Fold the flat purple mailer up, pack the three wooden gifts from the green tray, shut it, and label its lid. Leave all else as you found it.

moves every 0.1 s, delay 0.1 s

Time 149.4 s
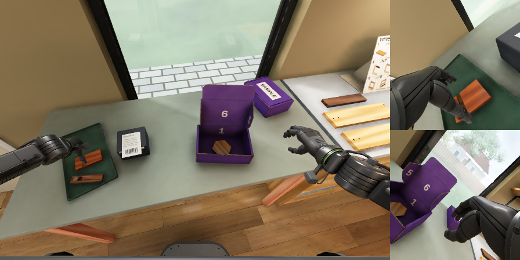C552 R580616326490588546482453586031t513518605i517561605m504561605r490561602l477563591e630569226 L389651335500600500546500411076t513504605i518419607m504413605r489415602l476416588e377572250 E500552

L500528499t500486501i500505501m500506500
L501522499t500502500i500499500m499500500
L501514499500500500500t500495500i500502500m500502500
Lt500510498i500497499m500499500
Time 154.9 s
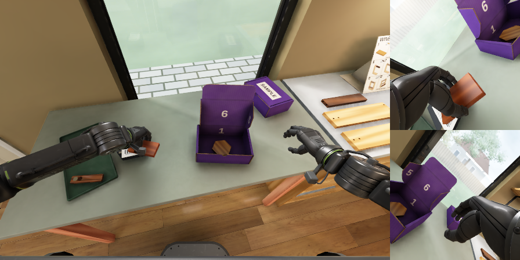C552 R580616326490588546482453586031t513518605i517561605m504561605r490561602l477563591e630569226 L460633333500600500474500403052t512495605i518431605m504431605r489438602l477435591e390587269 E500552

L590498497500524499500e555521545
L590498498501520500500r500499500e562519543
L590499500501517500500e568516540
L590501503501514500500e572512537
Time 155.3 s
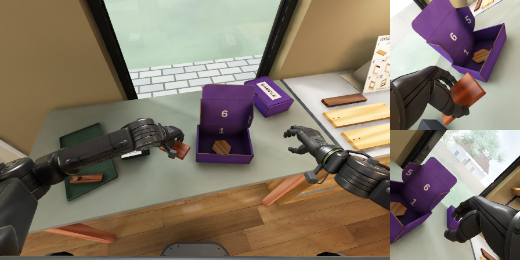C552 R580616326490588546482453586031t513518605i517561605m504561605r490561602l477563591e630569226 L488633332500600499450499414052t513495605i518431605m504431605r489439602l477435591e406594283 E500552

L588504508500512499500
L582512520500509499500
L573519532500506499500r500501500
L558523536
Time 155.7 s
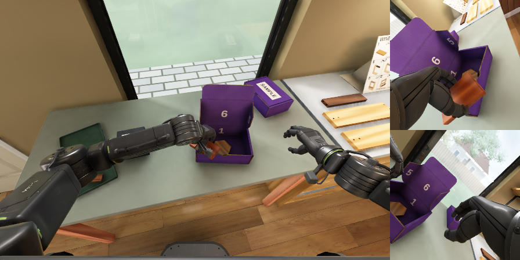C552 R579616326490588546482453586031t513518605i517561605m504561605r490561602l477563591e630569226 L516635335499600499438499422052t514495605i518431605m504431605r489438602l477435591e429597294 E500552

L542521533
L524514522
L510507512
Lr500499500
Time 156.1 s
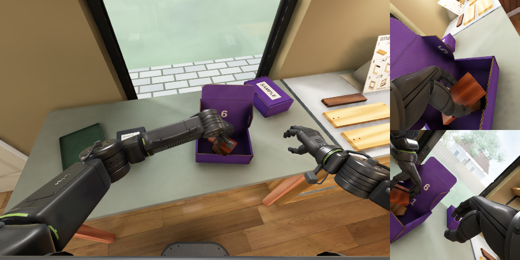C552 R579616326490588546482453586031t513518605i517561605m504561605r490561602l477563591e629569225 L532641345499600499435499424052t514495605i518431605m504431605r489439602l477435591e447597298 E500552

L499501502501500499500
hold
hold
L499506501
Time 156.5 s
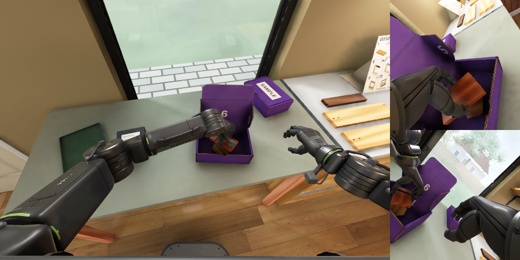C552 R579616326490588546482453586031t513518605i517561605m504561605r490561602l477563591e630569226 L533642347500600500435500424052t514495605i518431605m504431605r489438602l477435591e449597298 E500552

L499514502r500501500
L499525504
L499534505
L498538504
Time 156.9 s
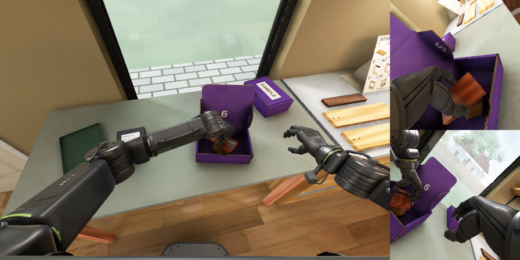C552 R579616326490588546482453586031t513518605i517561605m504561605r490561602l477563591e630569226 L533646348500600500435500424052t514495605i518431605m504431605r489439602l477435591e450598297 E500552

L498536502
L499526500r500499500
L499516499
L499508500
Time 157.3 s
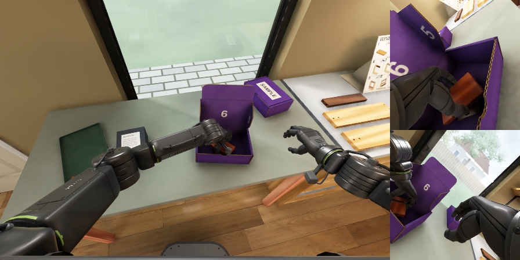C552 R579616326490588546482453586031t513518605i517561605m504561605r490561602l477563591e630569226 L533657349500600499435500424052t514495605i518431605m504431605r489439602l477435591e453601294 E500552

hold
hold
Lt501471495r500501500
hold
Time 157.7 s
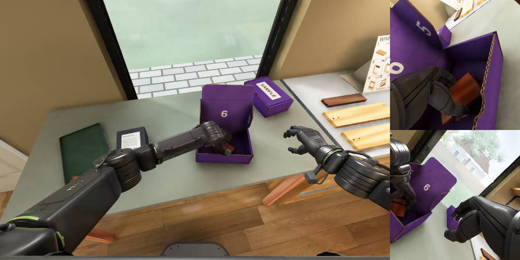C552 R579616326490588546482453586031t513518605i517561605m504561605r490561602l477563591e630569226 L533659350500600500435500424052t514495605i518431605m504431605r489438602l477435591e454602294 E500552

hold
L499499499
hold
Lr500499500
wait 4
Lr500501500
Lt501479498i499514498m500506499
Lt500494500i500504500m500502500r500501500
Lt500501500i500499500m500499500r500499500l500499500
Lt500501500i500499500m500499500r500497500l500498500
Lt500501500i500498500m500498500r500496500l500497500
Lt500502500i500498500m500497500r500496500l500497500
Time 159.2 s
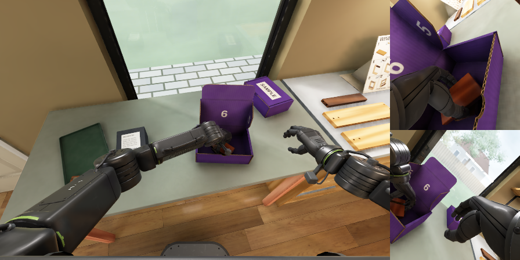C552 R579616326489588546482453586031t513518605i517561605m504561605r490561602l477563591e630569226 L533659350500600500435500424055t513498604i518430605m503430605r489438602l477435591e454602294 E500552

Lt500505500i500492500m500493500r500492500l500492500
Li500492500m500493500r500486500l501491499
Lt500501500r500487500l500489498
hold
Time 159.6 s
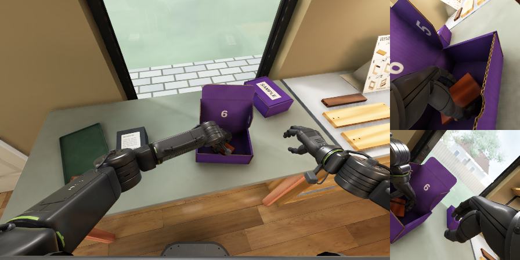C552 R579616326490588546482453586031t513518605i517561605m504561605r490561602l477563591e630569226 L533659350500600500435500424066t513502604i518423606m503423605r489428602l477426591e454602294 E500552

Lm500499500
hold
L498500499
L498499499
L498495498
L498483496
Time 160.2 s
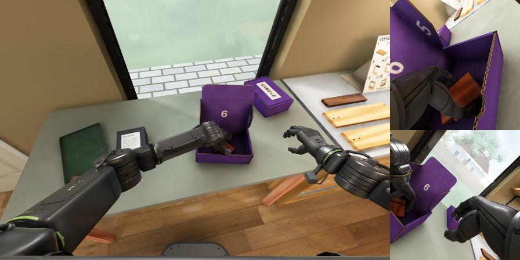C552 R579616326489588546482453586031t513518605i517561605m504561605r490561602l477563591e630569226 L533659350500600500435500424067t513501604i518421605m503421605r489420602l477419589e453602294 E500552

L496469492
L488451483
L477439472
L459441462
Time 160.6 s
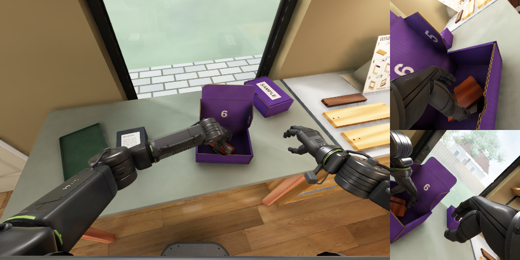C552 R579616326489588546482453586031t513518605i517561605m504561605r490561602l477563591e629569226 L532651347500600500435500424067t513501604i518421605m503421605r489420602l477419589e449601295 E500552

L442452457e433492493
L426468463e423491485
L415481473e419487477
L409491483499499501500e418483469
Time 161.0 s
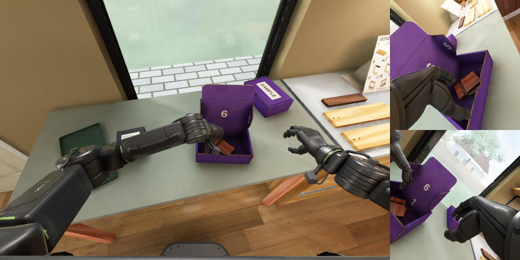C552 R579616326489588546482453586031t513518605i517561605m504561605r490561602l477563591e630569226 L517635336501600501436501423067t513501604i518421605m503421605r489420602l477419589e430599293 E500552

L406496488499497501500
L405498488499493501500
L404499486499489500500
L405499483499484500500
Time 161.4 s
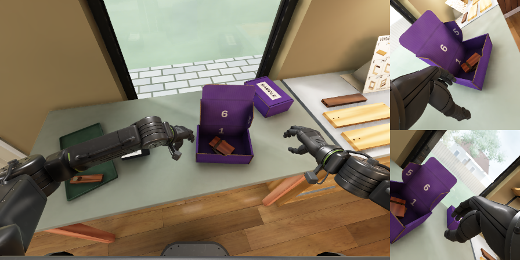C552 R580616326489588546482453586031t513518605i517561605m504561605r490561602l477563591e630569226 L489633332500600500438501422067t513501604i518421605m503421605r489420602l477419589e405593282 E500552

L405500482500480500500
L405500480500477501500
L406500480499477501500
L406500480499476501500
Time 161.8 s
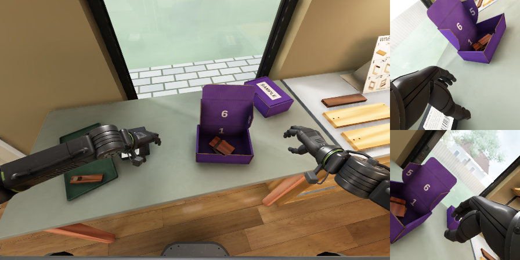C552 R580616326489588546482453586031t513518605i517561605m504561605r490561602l477563591e630569226 L459633327501600500454501411067t513501604i518421605m503421605r489420602l477419589e385583264 E500552

L407500480499476501500
L407500480500476501500
L408503480500477501500
L411514480500478501500
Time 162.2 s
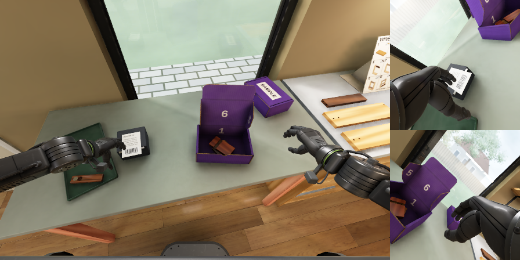C552 R580616326490588546482453586031t513518605i517561605m504561605r490561602l477563591e630569226 L430633321501600500479500402067t513501604i518421605m503421605r489420602l477419589e375565246 E500552

L418525481500479500500
L433532484500483500500
L451532488500488500500
L472523492500493501500
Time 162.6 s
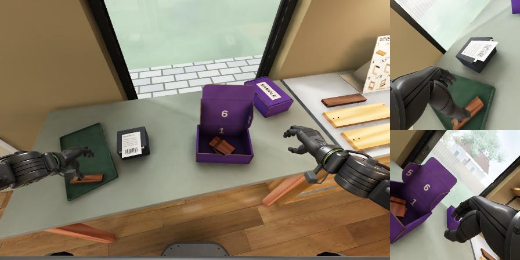C552 R580616326490588546482453586031t513518605i517561605m504561605r490561602l477563591e630569226 L403640315501600500502500400067t513501604i518421605m503421605r489420602l477419589e373552238 E500552

hold
L496505498
L499501499
hold
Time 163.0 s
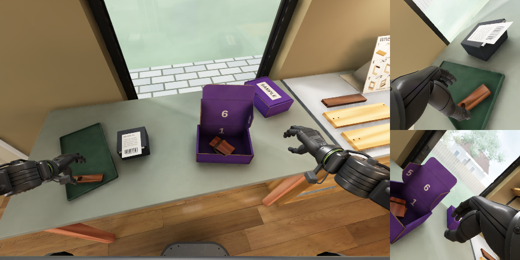C552 R580616326490588546482453586031t513518605i517561605m504561605r490561602l477563591e630569226 L396646313500600500508500400067t513501604i518421605m503421605r489420602l477419589e374553238 E500552

hold
L500503499t500497500i500503500m500503500r500504500l500503501
L500508499t500491500i500509500m500505500r500505500l500508502
L500514499t499490500i500510500m500505500r500505500l500509502
L500519499t499495500i500504500m500505500r500505500
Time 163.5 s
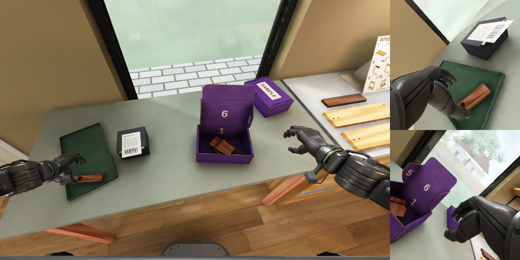C552 R580616326490588546482453586031t513518605i517561605m504561605r490561602l477563591e630569226 L396647314500600500508500400061t513498605i518424605m503424605r489423602l477423591e373554238 E500552

L500523499500501500500t500496500i500503500m500505500r500505500
L500525498t500499500i500501500m500501500r500505500
L500525498t501492500i500505500m500501500
L500524499t500499500i500501500m500502500
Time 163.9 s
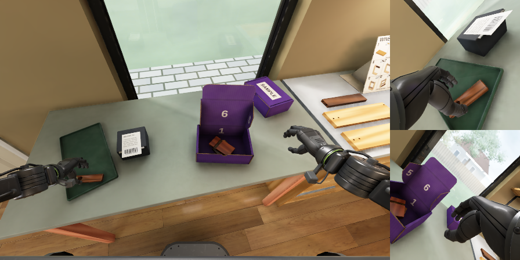C552 R580616326490588546482453586031t513518605i517561605m504561605r490561602l477563591e630569226 L396653313500600500508500400049t513491605i518430605m503429605r489429602l477429592e374559240 E500552

L500521499t500492500i500504500m500503500
L500516499t500502500i500499500m500502500
L501510499
hold
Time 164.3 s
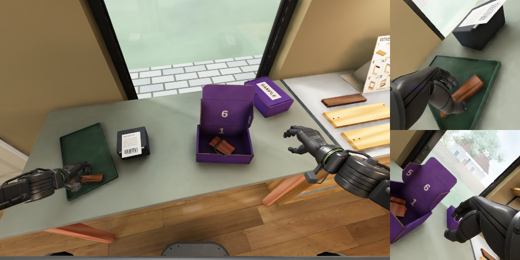C552 R580616326490588546482453586031t513518605i517561605m504561605r490561602l477563591e630569226 L396661313500600500507500400041t513486605i518434605m503431605r489431602l477429592e375564242 E500552

hold
Li500499500
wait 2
Lt500495500i500505500m500505500r500505500l500505500
hold
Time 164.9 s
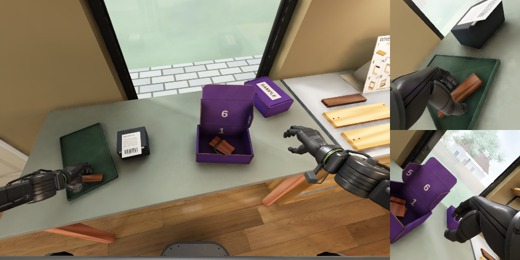C552 R580616326490588546482453586031t513518605i517561605m504561605r490561602l477563591e630569226 L396662313500600500507500400046t513489605i518431605m503431605r489431602l477429592e375565242 E500552

Li500505500m500505500r500505500l500504500
Lt500496500i500505500m500505500r500505500l500505500
Lt500496500i500506500m500505500r500505500l500505500
Lt500496500i500506500m500505500r500505500l500505500
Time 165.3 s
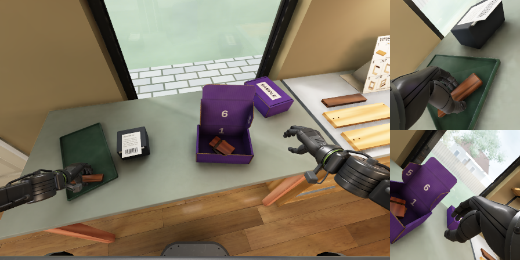C552 R580616326490588546482453586031t513518605i517561605m504561605r490561602l477563591e630569226 L396662313500600500508500400035t513484605i518437606m503437605r489437602l477435592e375565242 E500552

Lt500496500i500506500m500505500r500505500l500505500
Lt499500500i500501500m500505500r500505500l500505500
Lt500499500i500502500m500501500r500505500l500505500
Lt501487497i500507498m500502499r500501500l500505500
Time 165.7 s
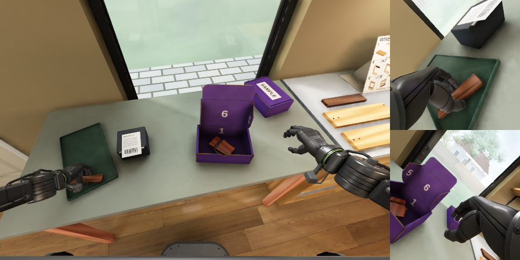C552 R580616326490588546482453586031t513518605i517561605m504561605r490561602l477563591e630569226 L396662313500600500508500400028t513483605i518442606m503443606r489443602l477441592e375565242 E500552

Lt502475492i499513496m500504498r500502499
Lt503468488i499516494m500507497r501504499
Lt502470489
Li500518494m500508497l500501500
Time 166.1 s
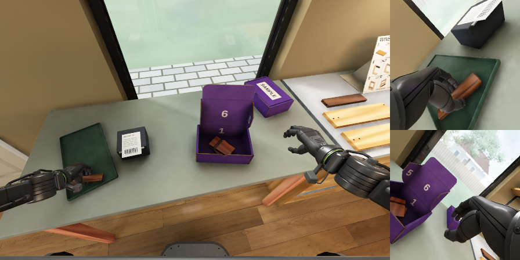C552 R580616326490588546482453586031t513518605i517561605m504561605r490561602l477563591e630569226 L396662313500600500507500400025t514480604i517443605m503443605r489443602l476446592e375565242 E500552

hold
hold
hold
hold
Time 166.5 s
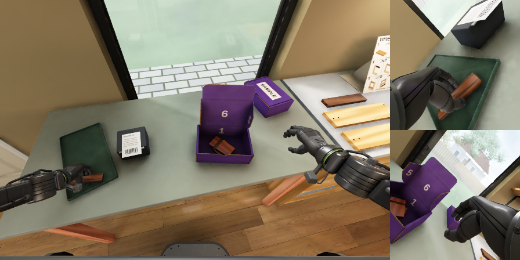C552 R580616326490588546482453586031t513518605i517561605m504561605r490561602l477563591e630569226 L396662313500600500508500400024t514480604i518443605m503443605r490444602l476447592e375565242 E500552

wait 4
L501486499
L502470499
L506449500500501500500t500471489m501508497r500505498
L514434502500503500500
L529432505500507500500
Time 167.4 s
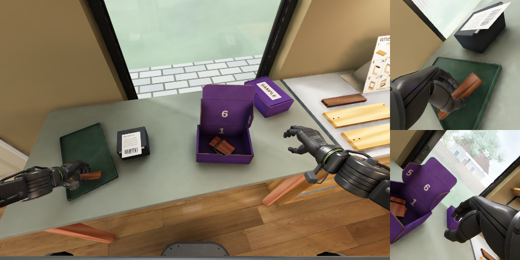C552 R580616326490588546482453586031t513518605i517561605m504561605r490561602l477563591e630569226 L397655314500600500507500400024t514480604i518443605m503443605r490444602l476447592e374560240 E500552

L547440508500510500500
L564459511499514500500
L575477513499517500500
L582490515500518499500e507548530
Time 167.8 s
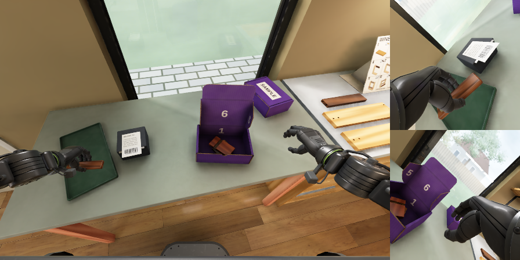C552 R580616326490588546482453586031t513518605i517561605m504561605r490561602l477563591e630569227 L409636316500600500499500400024t514480604i518443605m503443605r489444602l476447592e373553239 E500552

L585496516500519499500e512554539
L586498517500519499500
L586498517500519500500
L587498516501519500500
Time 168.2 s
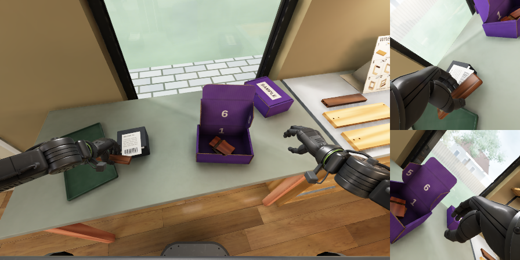C552 R580616326490588546482453586031t513518605i517561605m504561605r490561602l477563591e630569226 L435633322500600499479499402024t514480604i518443605m503443605r489444602l476447592e376569249 E500552

L587499516501519500500
L587499516501518499500
L586499516500518499500e553536555
L586498514500517499500e558529554
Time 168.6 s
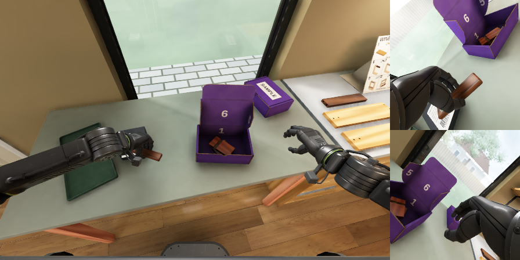C552 R580616326490588546482453586031t513518605i517561605m504561605r490561602l477563591e630569226 L462633327500600500459499409024t514480604i518443605m503443605r489444602l476447592e388586266 E500552

L587498511501515500500e562524551
L588498507501513500500
L588499504501511500500
L587501505501509499500
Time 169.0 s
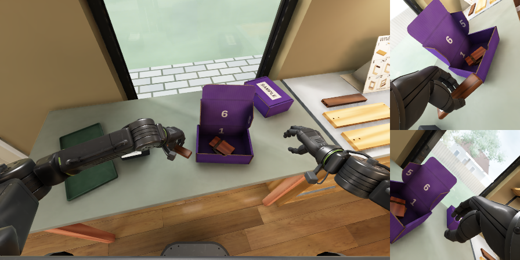C552 R580616326490588546482453586031t513518605i517561605m504561605r490561602l477563591e630569226 L489633332500600499444499417024t514480604i518443605m503443605r489444602l476447592e407595283 E500552

L584504509500508499500
L578512521
L570520532t499471489r501504499
L555523536501502499500
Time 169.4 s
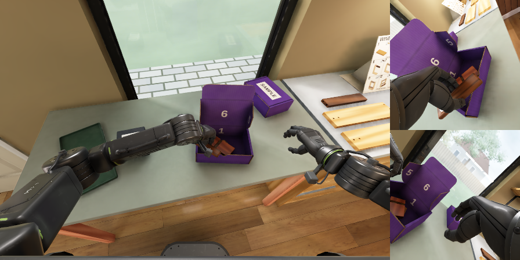C552 R579616326490588546482453586031t513518605i517561605m504561605r490561602l477563591e630569226 L516635335499600499437499423024t514480604i518443605m503443605r489444602l476447592e430599293 E500552

L540522532
L523515522
hold
L502503504501499499500
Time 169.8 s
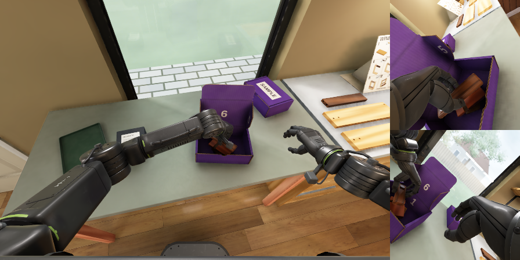C552 R579616326490588546482453586031t513518605i517561605m504561605r490561602l477563591e629569226 L532641345499600499435499424024t512480604i518443605m504443605r490443602l476447592e447598297 E500552

hold
hold
hold
hold
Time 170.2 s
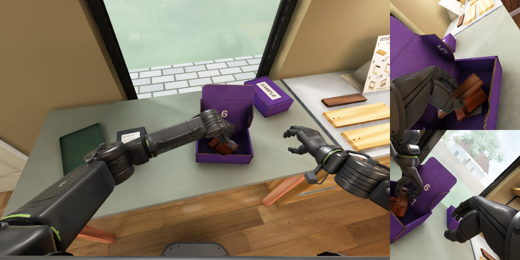C552 R579616326490588546482453586031t513518605i517561605m504561605r490561602l477563591e630569226 L533642347500600500435500424024t512480604i518443605m504443605r490443602l476447592e449598297 E500552

hold
L498499499
L497499499
Lt502471489r500505498
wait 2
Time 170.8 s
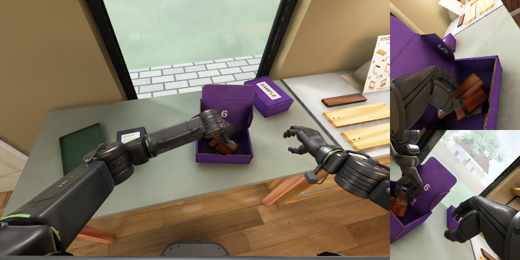C552 R579616326490588546482453586031t513518605i517561605m504561605r490561602l477563591e630569226 L532642347500600500436500424024t512480604i518443605m504443605r490443602l476447592e449599297 E500552

L499505501e502498502
L499511503
L500520505
L500527506
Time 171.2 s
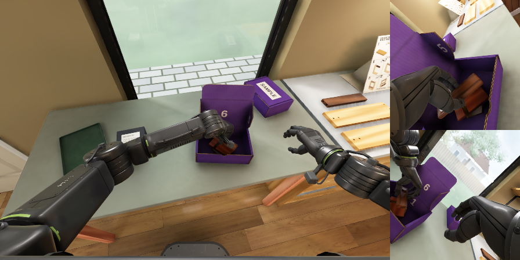C552 R579616326490588546482453586031t513518605i517561605m504561605r490561602l477563591e630569226 L532644347500600500436500424024t513480604i518443605m504443605r489443602l476447592e449598297 E500552

L500530505
L499529503
L499522501
L499514499
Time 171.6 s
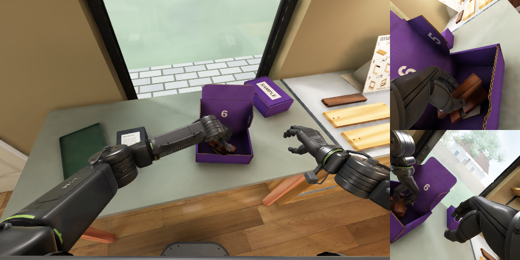C552 R579616326490588546482453586031t513518605i517561605m504561605r490561602l477563591e630569226 L532653349500600499436500424024t513480604i518443605m504443605r489443602l476447592e451600295 E500552

L499507499
hold
hold
hold
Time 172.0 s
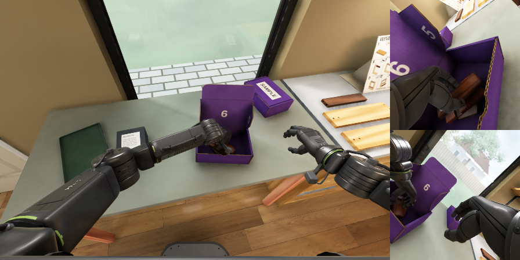C552 R579616326490588546482453586031t513518605i517561605m504561605r490561602l477563591e630569226 L533656350500600500435500424024t513480604i518443605m504443605r489443602l476447592e452601295 E500552

L499499499
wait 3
Rt500499500i500501500m500501500r500501500l500501500 L499500499t501475491i499515495m500506498r500503499
Rt500493500i500506500m500507500r500507500l500505500 Lt500489498i500506499m500503500r500501500
Ri500506500 Lt500501500i500499500m500499500r500499500
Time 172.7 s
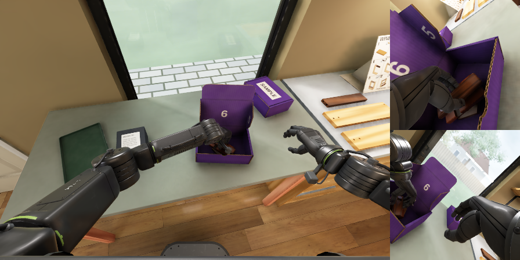C552 R579616326490588546482453586031t513518605i517561605m504561605r490561602l477563591e630569226 L533656349500600500436500424024t513480604i518443605m503443605r489443602l476447592e452601295 E500552

Rl500505500 Lt500501500l500499500
Lt500501500i500498500m500498500r500498500l500497500
Lt500501500i500498500m500498500r500498500l500496500
Lt500504500i500496500m500496500r500495500l500494500
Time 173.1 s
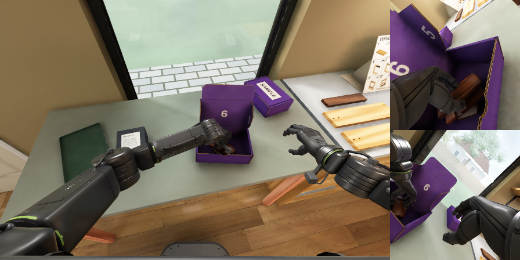C552 R579616326489588546482453586044t513511605i517567605m503568605r490568602l477569592e630569226 L533656349500600500436500424029t513483605i518441606m503441605r489442602l476446592e453601295 E500552

Lt500505500i500495500m500495500r500495500l500489500
Lt500503500i500497500m500497500
Lt500501500
Lt500499500
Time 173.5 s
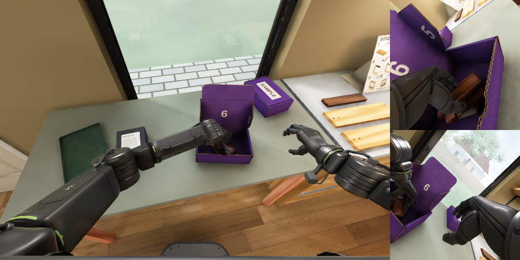C552 R579616326490588546482453586044t513511605i517567605m503568605r490568602l477569592e630569226 L533656349500600500436500424037t513487605i518436606m503437605r489437602l476436592e453601294 E500552

hold
L498500499
L498499499
L498497499
L498490498
L499482496
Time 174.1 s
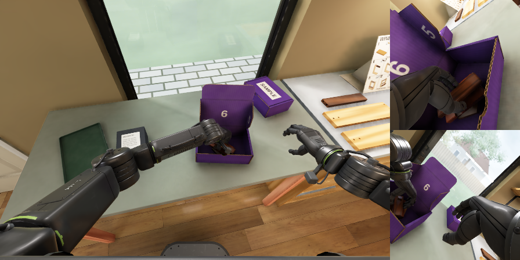C552 R579616326489588546482453586044t513511605i517567605m503568605r490568602l477569592e630569226 L532656349500600500436500424037t513486605i518436606m503437605r489436602l476434592e452601294 E500552

L496468492501501499500
L491455487502503498500
L480452478504508495500
R498499499 L469456470507513492500
